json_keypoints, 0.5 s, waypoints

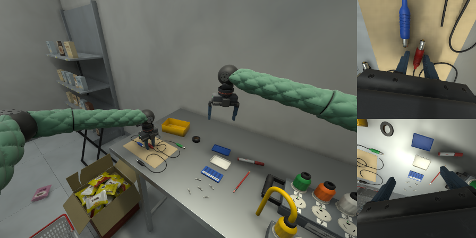R 820 -162 260, 0 0 -100, 0 -100 0, 110. L 863 237 14, 0 0 -100, 74 -68 0, 33. Camera 156 7 612, 87 6 -49, 7 -100 0
{"right": {"points": [819.9, -162.2, 379.7, 819.6, -97.4, 259.6, 819.7, -227.4, 259.8]}, "left": {"points": [863.4, 237.1, 134.0, 883.0, 218.8, 14.1, 843.7, 255.0, 14.0]}}

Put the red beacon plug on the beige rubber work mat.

{"right": {"points": [819.9, -161.7, 379.7, 819.7, -96.9, 259.6, 819.9, -226.9, 259.8]}, "left": {"points": [863.9, 237.0, 171.1, 887.4, 214.7, 51.1, 839.9, 258.5, 51.1]}}
